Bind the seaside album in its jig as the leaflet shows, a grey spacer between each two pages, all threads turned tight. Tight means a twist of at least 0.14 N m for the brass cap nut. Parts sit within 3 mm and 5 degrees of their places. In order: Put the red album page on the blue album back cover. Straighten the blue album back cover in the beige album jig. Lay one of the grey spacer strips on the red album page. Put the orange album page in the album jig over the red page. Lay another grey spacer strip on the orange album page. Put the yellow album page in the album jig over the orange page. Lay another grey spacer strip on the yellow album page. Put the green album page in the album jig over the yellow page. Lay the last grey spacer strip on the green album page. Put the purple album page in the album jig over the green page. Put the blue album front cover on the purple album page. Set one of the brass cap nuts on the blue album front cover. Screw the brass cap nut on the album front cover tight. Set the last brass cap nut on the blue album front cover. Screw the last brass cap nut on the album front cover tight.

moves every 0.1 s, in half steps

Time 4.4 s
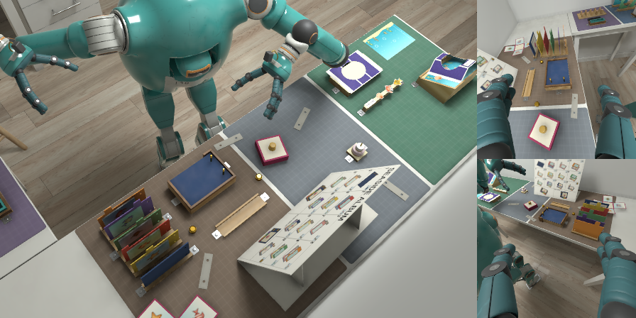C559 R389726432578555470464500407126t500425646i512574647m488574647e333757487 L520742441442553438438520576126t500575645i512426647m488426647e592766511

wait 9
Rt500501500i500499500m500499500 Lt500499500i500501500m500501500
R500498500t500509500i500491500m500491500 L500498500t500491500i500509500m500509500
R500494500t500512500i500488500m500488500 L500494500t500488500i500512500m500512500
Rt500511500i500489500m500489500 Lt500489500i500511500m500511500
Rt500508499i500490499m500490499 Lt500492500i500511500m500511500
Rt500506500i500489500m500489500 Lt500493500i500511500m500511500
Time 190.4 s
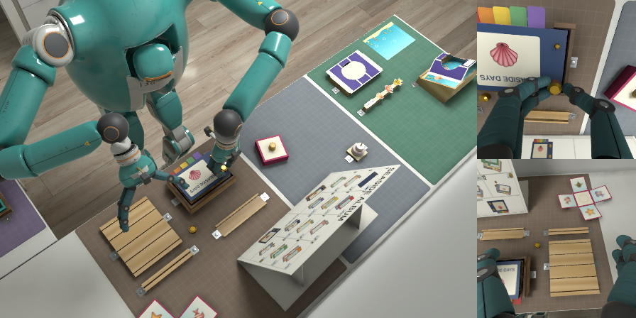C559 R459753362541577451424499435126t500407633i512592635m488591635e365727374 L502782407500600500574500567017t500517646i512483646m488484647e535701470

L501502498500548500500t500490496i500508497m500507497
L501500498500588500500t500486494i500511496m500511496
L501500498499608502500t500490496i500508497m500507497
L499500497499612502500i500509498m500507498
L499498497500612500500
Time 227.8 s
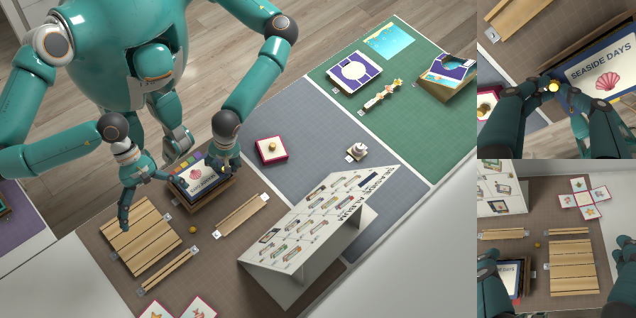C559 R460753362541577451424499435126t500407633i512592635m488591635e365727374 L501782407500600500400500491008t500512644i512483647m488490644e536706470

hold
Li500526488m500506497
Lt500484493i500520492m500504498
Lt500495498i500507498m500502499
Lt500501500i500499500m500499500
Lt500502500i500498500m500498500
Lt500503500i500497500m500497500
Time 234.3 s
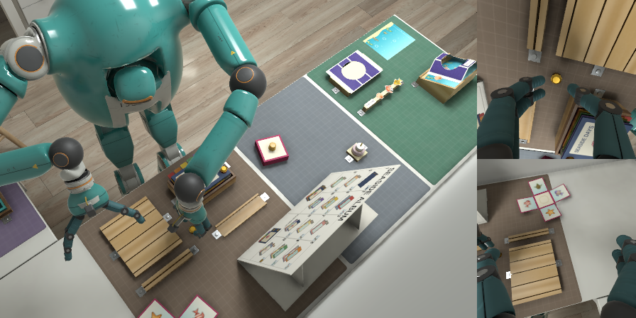C559 R431753340532577444414498448126t500407633i512592635m488591635e340727368 L480789363500600500422500563034t500526645i512475646m488475646e513710427

L500512500
hold
hold
L500514502
L500526502
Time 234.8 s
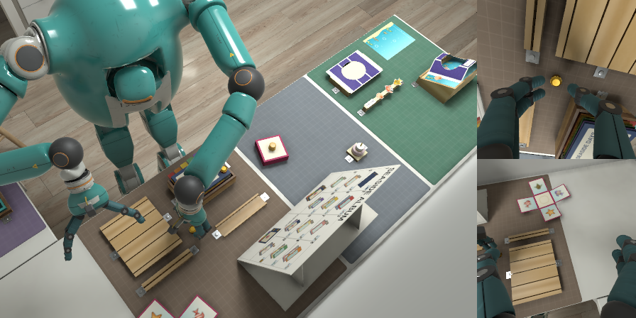C559 R431753340532577444414498448126t500407633i512592635m488591635e340727368 L480791363500600500422500563034t500526645i512475646m488475646e512711427

L500526502
L500520500
L500518500
L500518500
hold
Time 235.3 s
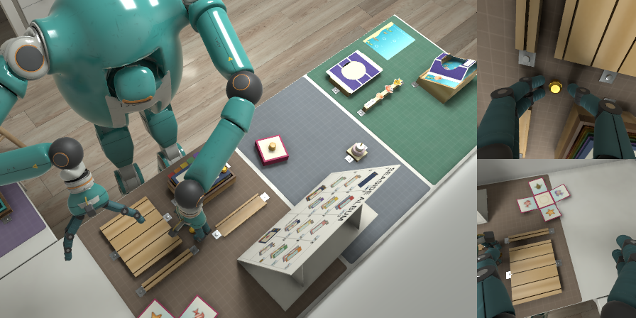C559 R431753340532577444414498448126t500407633i512592635m488591635e340727368 L480797364500600500422500563034t500526645i512475646m488475646e511715427

L500504500
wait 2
Lt500492500i500508500m500508500
Lt500488500i500511500m500511500
Li500511500m500511500
Lt500495498i500504499m500504499
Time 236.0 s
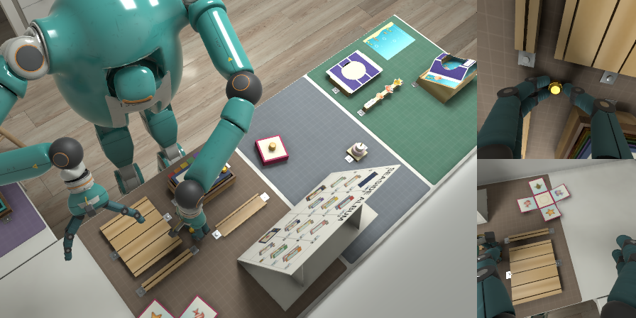C559 R431753340532577444414498448126t500407633i512592635m488591635e340727368 L480797364500600500422500563016t500517646i512484646m488483646e511715427

Lt500487494i500510496m500510496
Lt500479489i500515493m500516493
Lt500479490i500516494m500517494
Li500515494m500517494
Lm500517493
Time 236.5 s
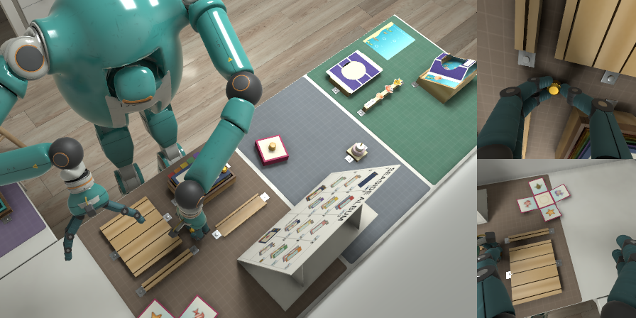C559 R432753340532577444414498448126t500407633i512592635m488591635e340727368 L480797364500600500422500563009t500512643i512486645m488486646e511715427

hold
hold
L500490500
L500478500
L500464498
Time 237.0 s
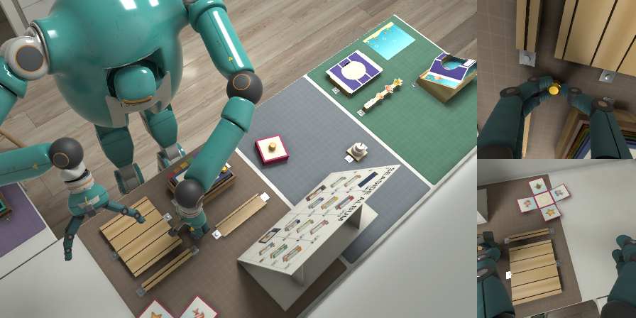C559 R432753340532577444414498448126t500407633i512592635m488591635e340727368 L480796364500600500422500563009t500512643i512486645m488486646e512714427

L500456500500498500500
L501444504500492502500
L498438510497486505500
L496452516492478508500
L495476521489472510500
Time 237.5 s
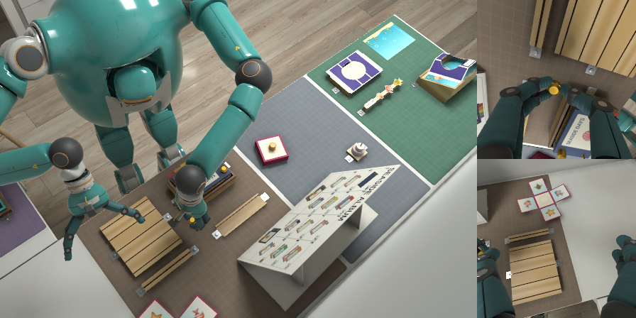C559 R431753340532577444414498448126t500407633i512592635m488591635e340727368 L479782365497600496416499555009t500512643i512486645m488486646e518705430

L494488523489468510500
L494488523489468512500
L494488523489468512500e537482527
L494488523489466512500
L494488523489466510500
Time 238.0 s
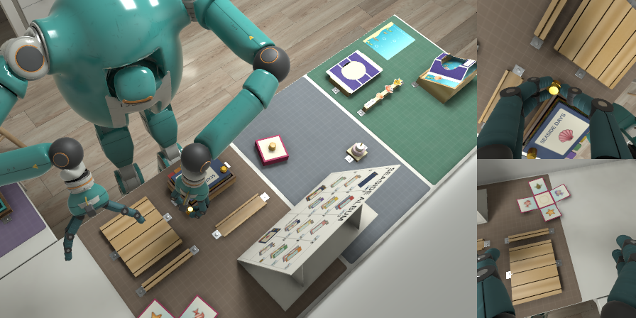C559 R432753340532577444414498448126t500407633i512592635m488591635e340727368 L478778371490598483404495528009t500512643i512486645m488486646e528701438

L494490523489468510500t500482492i500516494
L494490523489468512500
L494490525489468512500
L494490525489466512500
L493490523489466510500
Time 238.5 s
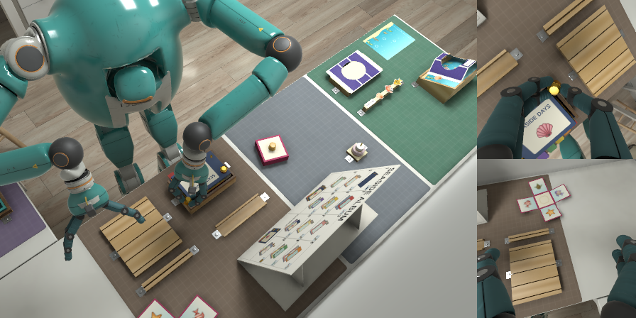C559 R432753340532577444414498448126t500407633i512592635m488591635e340727368 L476775377487594469401486499009t500513644i512487646m488486646e535699445

L493490523489468510500t500483492i500514494
L493488523489468510500m500515493
L494490523489466512500
L494490523487466511500
L493490523488466509500
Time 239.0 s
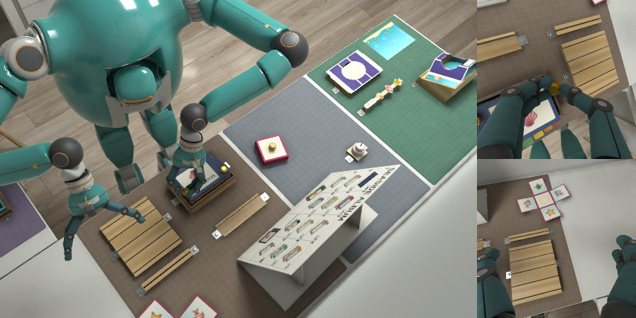C559 R432753340532577444414498448126t500407633i512592635m488591635e340727368 L474772383490589455408475471009t500513644i512487646m488486645e540700450

L493490521489466510500e506508508
L493490521489468510500
L493490521489470510500
L493492519491474510500
L494492515492478506500
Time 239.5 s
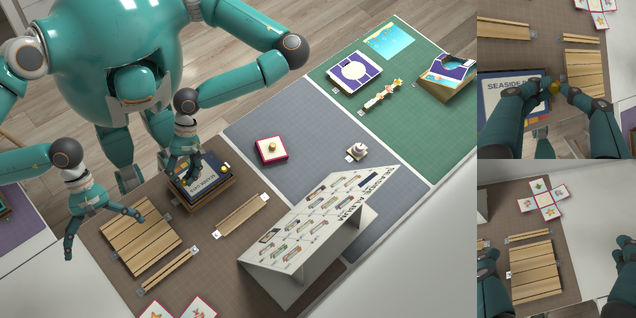C559 R432753340532577444414498448126t500407633i512592635m488591635e340727368 L473769389496583445422463450009t500513644i512487646m488486645e541704451

L498496508495488503500
hold
hold
L500500500
B499501501
B496505509
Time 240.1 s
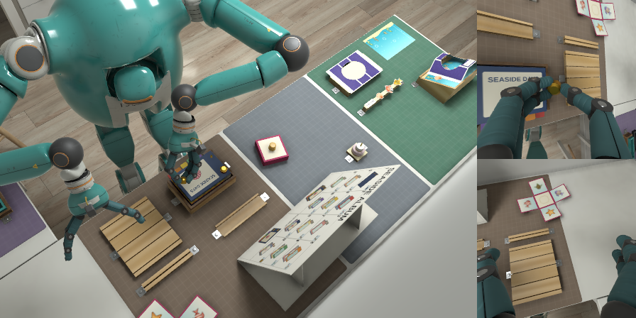C559 R432753340532577444414498448126t500407633i512592635m488591635e340727368 L472769390498582443425461447009t500513644i512487646m488486645e541705451

B489513522
B483521535
B478526543
B478526544
B481522537
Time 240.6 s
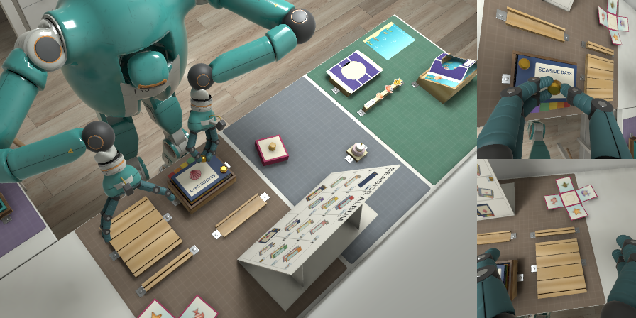C559 R453753357539577449422498438126t500407633i512592635m488591635e359727372 L487769411505582443432460438009t500513644i512487646m488486645e548705480

L497500497500498500500 B488514525
B495505510
hold
hold
hold
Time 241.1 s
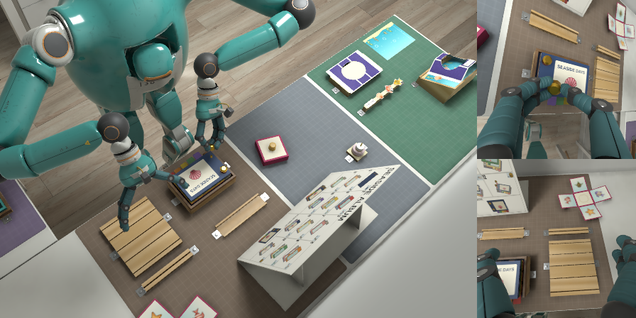C559 R459753362541577451424498435126t500407633i512592635m488591635e365727374 L491769417508582443436460434009t500513644i512487646m488486645e549705490

hold
Lt500484493m500515494
hold
hold
hold
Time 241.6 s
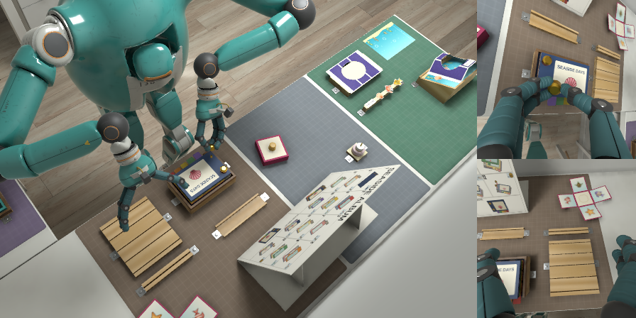C559 R459753362541577451424498435126t500407633i512592635m488591635e365727374 L491769418508582443436460434009t500513644i512487645m488486645e549705490

L500500500502500501500i500513494m500514494
L500506500513500501500
L501510498523500503500
L502514496531500504500
L502516496535500504500
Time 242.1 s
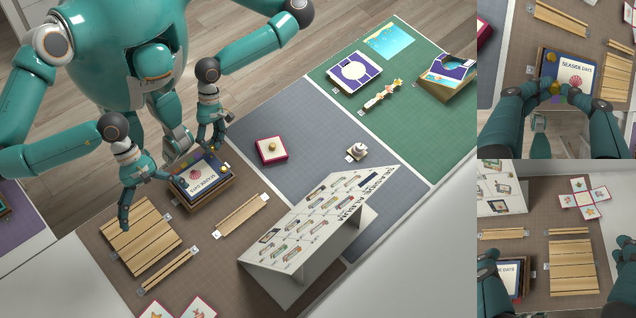C559 R459753362541577451424498435126t500407633i512592635m488591635e365727374 L492771418506589456437469429009t500513644i512487645m488486645e547703487

L501516498537500505500
L501518498539500506500
L502518496537500505500
L500516496535500504500
L501512498531500504500
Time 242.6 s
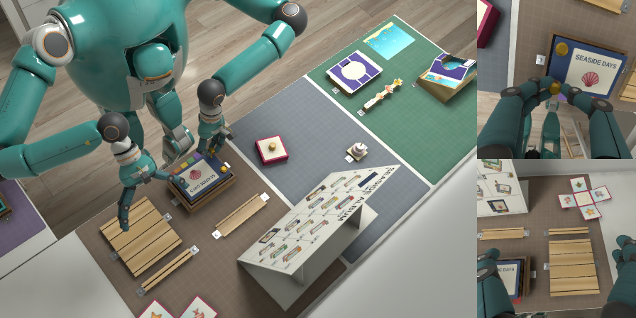C559 R460753362541577451424498435126t500407633i512592635m488591635e365727374 L492776418501599489438492422009t500513644i512487645m488486645e541703477

L500510500523500503500
L500506500513500501500
hold
L500500500
hold
hold
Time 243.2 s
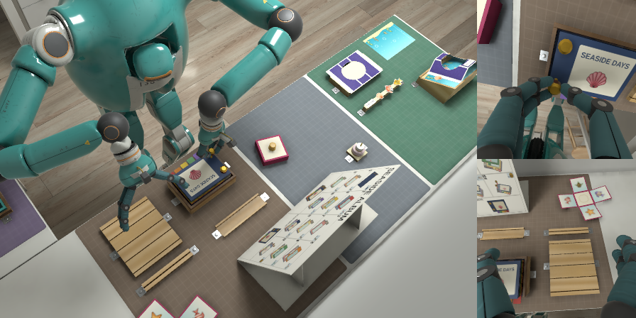C559 R460753362541577451424498435126t500407633i512592635m488591635e365727374 L492778418500600500438500422009t500513644i512487645m488486645e538704474

L501504498
L501510498
L501512498
L501510498
L500508500
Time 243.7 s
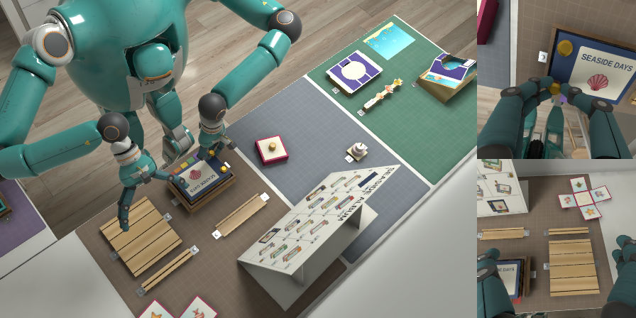C559 R459753362541577451424498435126t500407633i512592635m488591635e365727374 L492780417500600500438500422009t500513644i512487645m488486645e538705474

L500508500
L498508499
L500506500
hold
L500500500
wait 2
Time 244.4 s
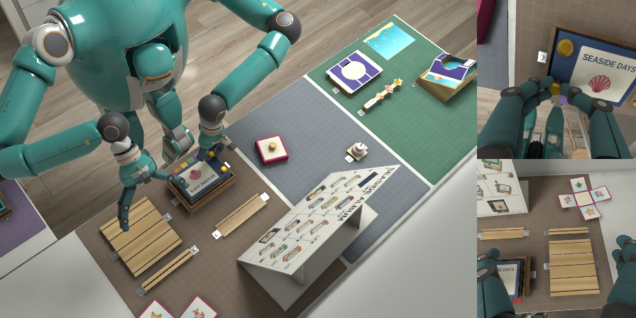C559 R459753362541577451424498435126t500407633i512592635m488591635e365727374 L492781417500600500438500422009t500513644i512487645m488486645e538706474

L500502500500502500500
L500504500
L500506500500504500500
L500506500500510500500
L499504502500544500500
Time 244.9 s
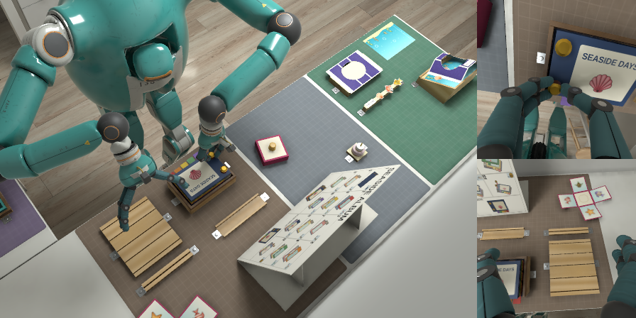C559 R459753362541577451424498435126t500407633i512592635m488591635e365727374 L492782417500600500432500427009t500514645i512488645m488487645e538707474

L499502502500580500500
L499502502500598500500
L499500502500602500500
L498500504499602502500e500492500
L500502504499602502500
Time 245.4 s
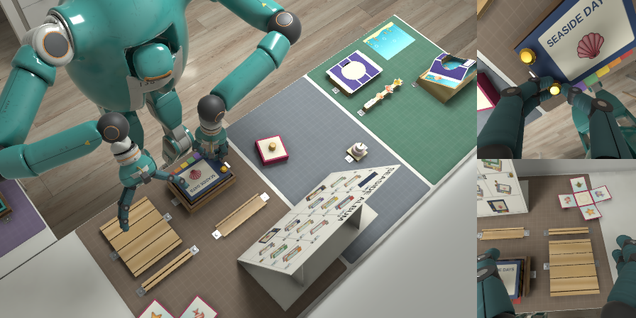C559 R460753362541577451424498435126t500407633i512592635m488591635e365727374 L491782418500600500400500509009t500514645i512487645m488487645e538706474

L501500503500602500500
L501500503500602500500
L503500503502602501500
L503500503501602503500
L504500502499602502500
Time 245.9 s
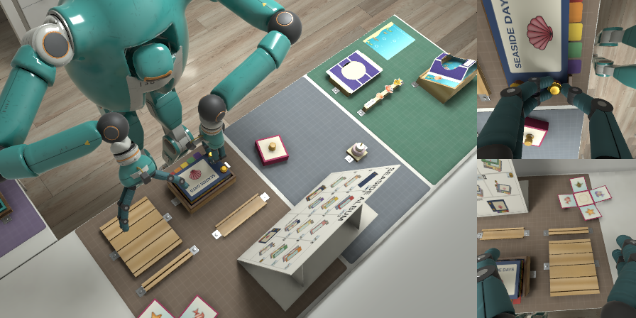C559 R459753362541577451424498435126t500407633i512592635m488591635e365727374 L492782418500600500449500586009t500514645i512487645m488487645e538706474

L504500502500602500500
L504500502500602500500
L504500502500602500500
L504500500499602502500e502494501
L504500500500596500500
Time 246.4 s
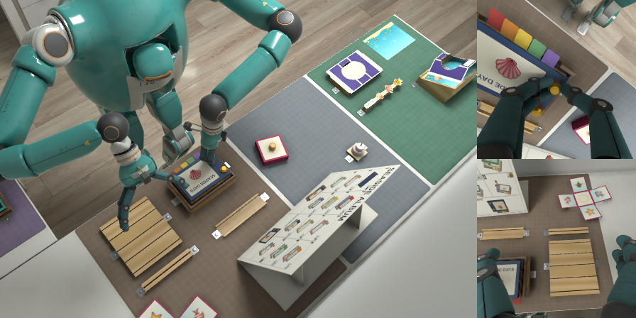C559 R459753362541577451424498435126t500407633i512592635m488591635e365727374 L492782419500600500539500592009t500514645i512487645m488487645e538705474

L504500500500562500500
hold
hold
hold
L502500501500500500500t500491497i500507498m500507498
L502500501500502500500t500501500i500501500m500501500
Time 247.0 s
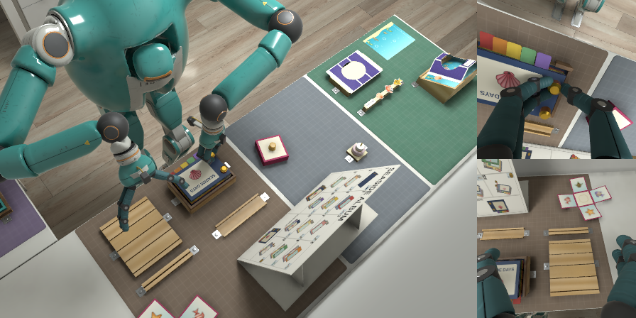C559 R459753362541577451424498435126t500407633i512592635m488591635e365727374 L492782419500600500556500583010t500514645i512487645m488486645e539705474

Lt500502500i500499500m500499500
L502500501500494500500t500503500i500498500m500498500
L500500500501458498500t500503500i500497500m500497500
L498500499501418498500t500503500i500497500m500497500
L498500499500398500500i500498499m500498499
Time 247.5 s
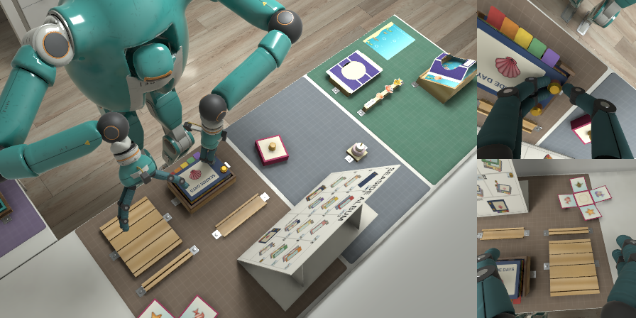C559 R459753362541577451424498435126t500407633i512592635m488591635e365727374 L492782419500600500520500598019t500518645i512482646m488482646e538705474

L498500499500394500500m500500499
L497500501501394498500t500502500
L496500500501394498500t500502500i500498501m500499501e497494497
L496500498500394500500t500502500m500498501
L499498497500394500500
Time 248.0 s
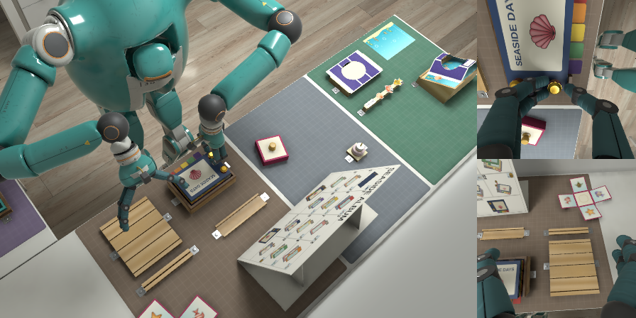C559 R459753362541577451424498435126t500407633i512592635m488591635e365727374 L492782419500600500430500571023t500521645i512480646m488481646e538705474

L499500497500394500500
L499500497501394498500t500501501i500499501m500499501
L499500497501394498500m500499501
L499500497500394500500t500501500i500499500
L499500497500394500500
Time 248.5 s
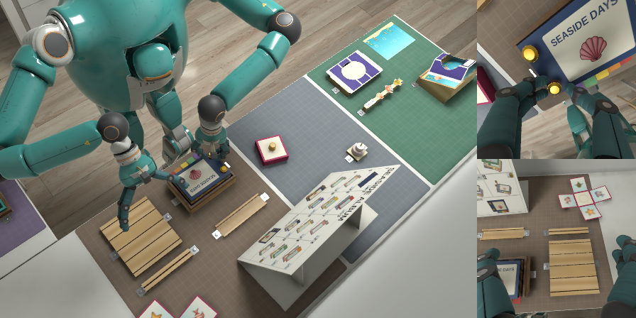C559 R459753362541577451424498435126t500407633i512592635m488591635e365727374 L491782418500600500402500481025t500522646i512479647m488479647e538706474

L502500496501394498500
L502500496501396498500e496494498
L501500498500396500500
L501500498500394500500
L502502501501394498500
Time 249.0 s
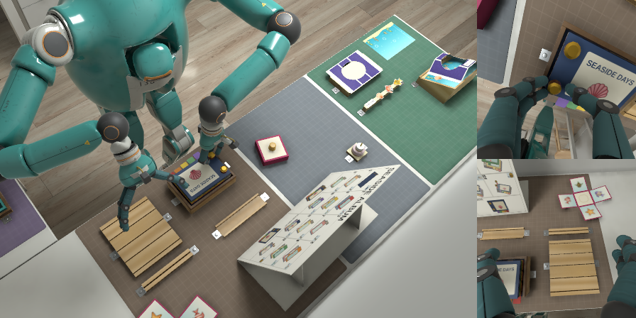C559 R459753362541577451424498435126t500407633i512592635m488591635e365727374 L492782417500600500461500408026t500522645i512479646m488479647e538706474

L503500499501394498500
L503500499501394498500
L504500502500394500500
L504500502500394500500
L502500501500394500500
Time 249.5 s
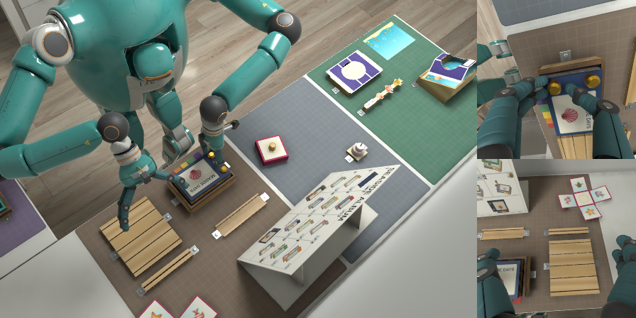C559 R460753362541577451424498435126t500407633i512592635m488591635e365727374 L493782417500600500555500416026t500522645i512479646m488479647e538707474

L502500501501394498500e501494498
L501500503501396498500
L501500503500396500500
L501498503500394500500
L501500503500394500500
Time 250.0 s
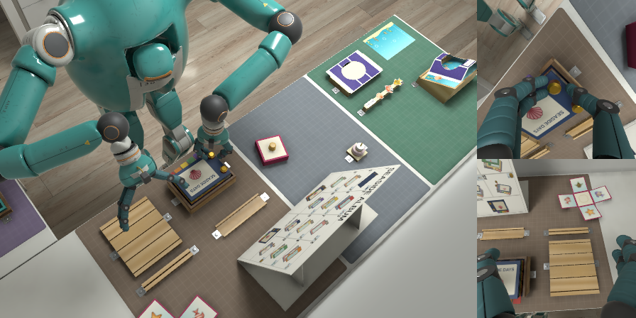C559 R460753362541577451424498435126t500407633i512592635m488591635e365727374 L493782418500600500600500498026t500522645i512479646m488479647e539707475

L499500502501394498500
L499500502503400499500
L499500502500438500500
L499500502500478500500
L500500500500496500500
